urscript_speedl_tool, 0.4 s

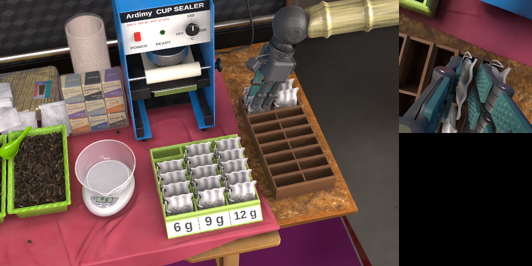R 127 1194 1185, -27 96 -6, -24 -1 97, 20. Base. Camera 1274, -2 74 67, 100 2 0

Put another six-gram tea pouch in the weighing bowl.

speedl(in_tool([0.001, 0.000, 0.000, 0.00, 0.00, 0.00]), a=5)
rq_move(240)
set_base([0.000, 0.000, 0.000])
